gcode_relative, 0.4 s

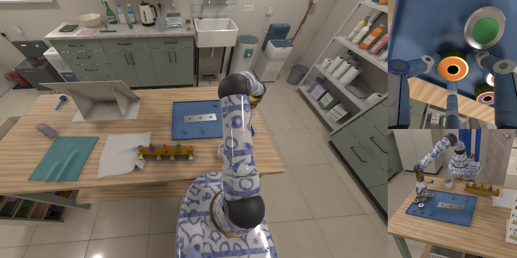R 538 -200 901, 0 0 -100, 100 1 0, 40, tips 0 -28 146, 26 15 146, -23 13 145. Base. Head -4 54. Camera 13 146 1587, 59 -4 -81, -7 -100 0

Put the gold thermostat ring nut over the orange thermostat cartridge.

G91 G1 X-2.2 Y5.2 Z27.0 A0.0 B0.0 C8.9 S23.9
M100 (thumb) 0.0 -2.7 1.2
M100 (index) 5.1 2.7 2.3
M100 (middle) -3.7 3.3 2.6
